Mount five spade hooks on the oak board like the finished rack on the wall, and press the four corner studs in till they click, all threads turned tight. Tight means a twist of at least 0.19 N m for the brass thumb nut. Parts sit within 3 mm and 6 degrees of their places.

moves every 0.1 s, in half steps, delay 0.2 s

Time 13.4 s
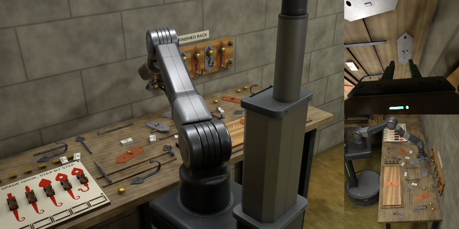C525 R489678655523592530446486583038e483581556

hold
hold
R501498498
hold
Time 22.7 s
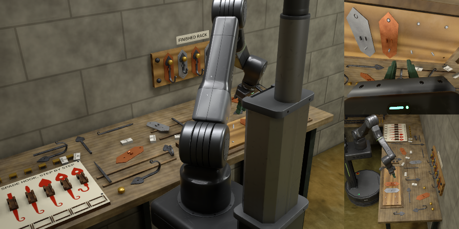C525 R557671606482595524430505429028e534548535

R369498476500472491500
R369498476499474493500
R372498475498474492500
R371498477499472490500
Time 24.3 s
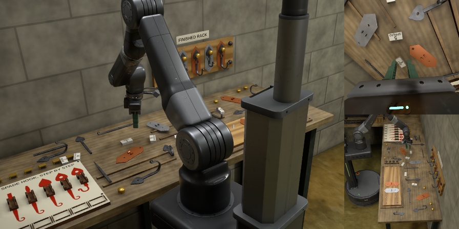C525 R444670586494599509508509401028e469544521

R371498477497472496500
R372498475496472495500
R371498477496472495500
R371496477497472496500
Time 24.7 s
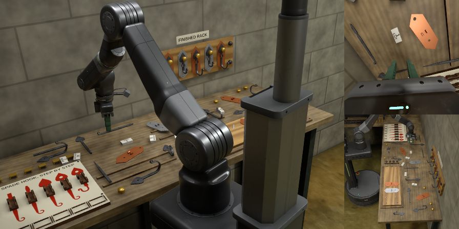C525 R415670581496600505529506405028e454551518

R373498478496472498500
R374500476495474497500
R376502477496476498500
R390506480498482499500
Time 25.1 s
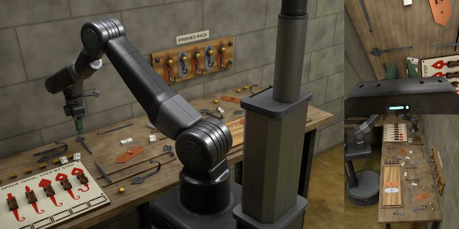C525 R387670576499600501548502412028e440563515

R413512484497490501500
R448518490499496502500
R480520496
R496512498
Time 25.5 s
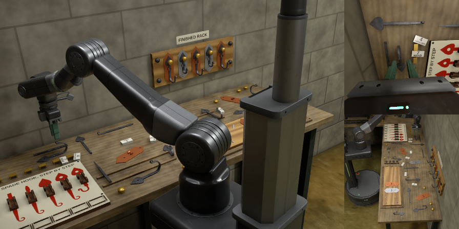C525 R368673573500600500556500417028e429576514

R502504501
hold
hold
hold
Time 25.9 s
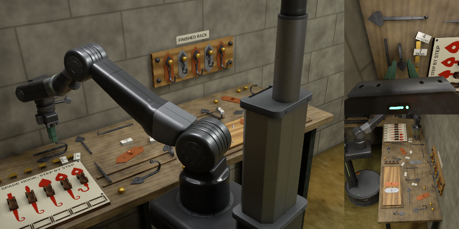C525 R367675573499600500556500417028e429577514

hold
hold
R504498500
hold
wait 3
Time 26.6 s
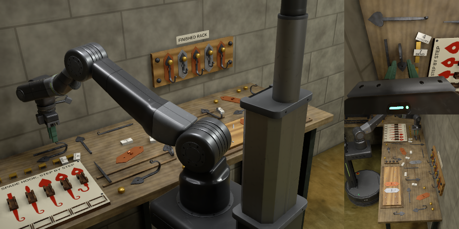C525 R368675573499600500556500417028e429577514

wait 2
R502508501
R502522501
R501540503
R499550502501500498500
R502552501
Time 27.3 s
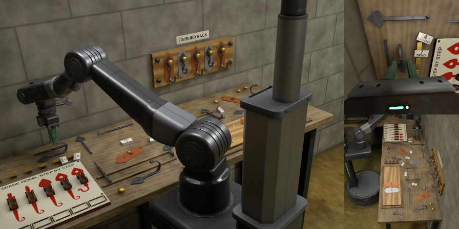C525 R367680573499600500556500417028e428580515

R501544498500500500500
R503536499
R503528499
R503520499
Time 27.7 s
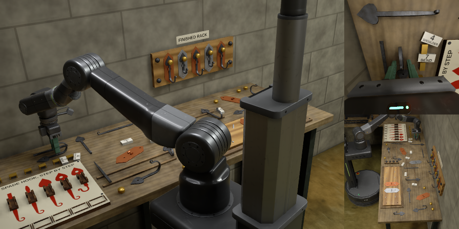C525 R367690573500600500556500417028e425587516

R503510499
R503504499
hold
R503498499500500500472
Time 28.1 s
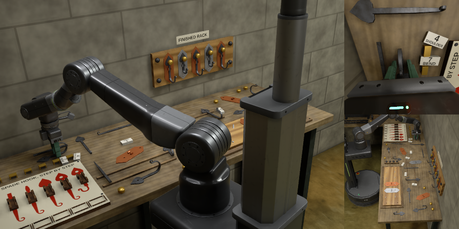C525 R367693573500600500556500417028e425589517

hold
R500498500
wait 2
R503498499
hold
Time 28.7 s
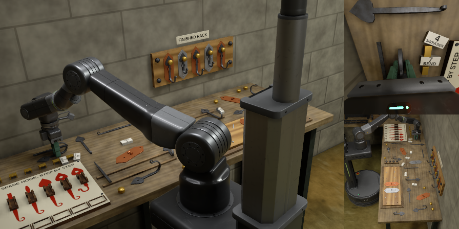C525 R367693574500600500556500417009e425589517

hold
R503482499
R504464497
R504440493
R507424483500504500500
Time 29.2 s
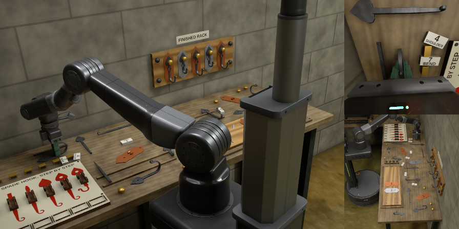C525 R367691574500600500556500417008e426586516

R517414461500516500500
R528416438500532500500
R539430412500550500500
R546450391498566499500
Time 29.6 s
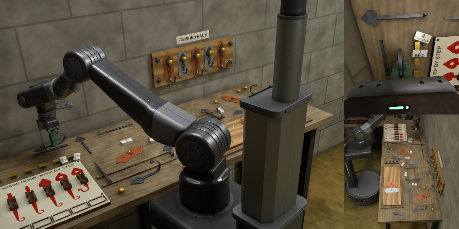C525 R370675568500600500549500413008e431570510

R549470381498574499500
R551486378498574499500
R552494376498574499500
R552496376500574500500
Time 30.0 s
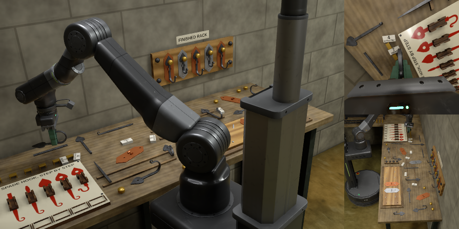C525 R379666544500600500502500400008e438551495

R552496376500574500500
R551496378498576499500
R551494378498576499500
R549496381498570499500
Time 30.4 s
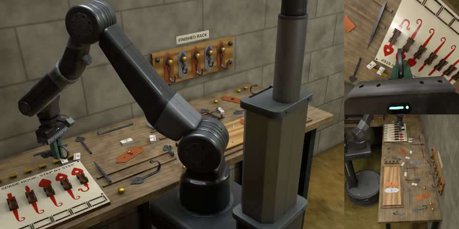C525 R390666517500600500449501414008e446539481

R543496398499552502500
R533496423499532502500
R523496449
R516498467498504499500
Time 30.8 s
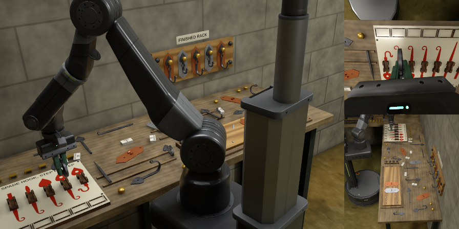C525 R400665494500600500417500445008e452533469

R508498486
hold
R502498501
hold
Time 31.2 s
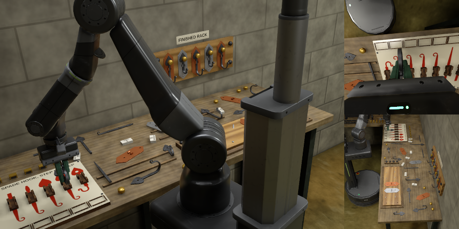C525 R403665488500600499414500448008e453532467

hold
B500497500
B499492500
B498486500
B497481500
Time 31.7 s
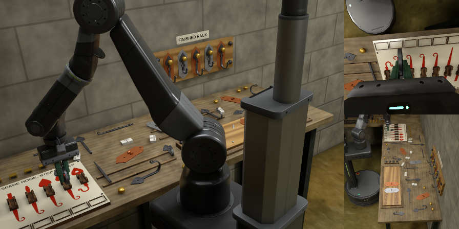C525 R403665488501600499415500448008e454532468

B496475500
B495470500
B495465500
B494461500
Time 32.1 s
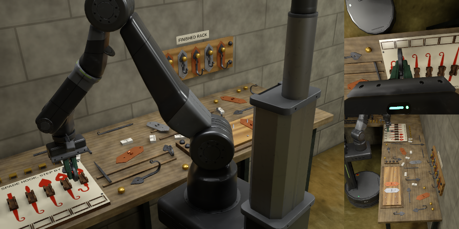C525 R411665493500600499415500448008e463532473

B494456499
B493451499
B492447500
B491443500
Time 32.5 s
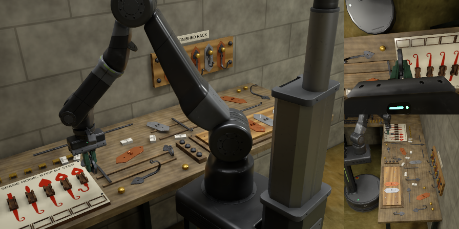C525 R426665503500600499414500448008e479532483

B491440500
B491437500
B491434500
B490432499
